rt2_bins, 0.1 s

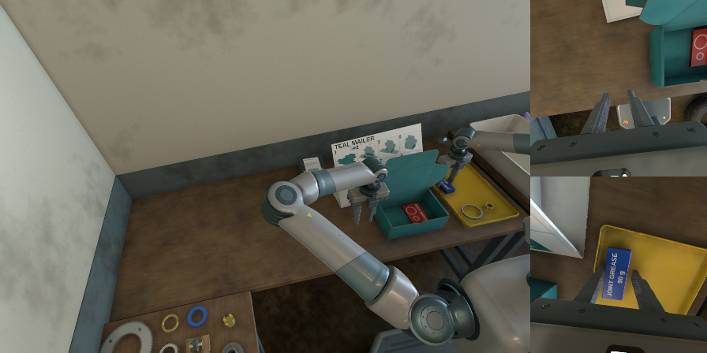R 683 -298 21, 0 0 -100, 9 -100 0, 57. L 484 194 162, 0 0 -100, 0 -100 0, 39. Base. Camera -129 569 1101, 71 -4 -71, -17 -98 -11

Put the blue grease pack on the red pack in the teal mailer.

0 128 128 128 128 128 128 148 128 128 128 128 128 128 177 128 128 128
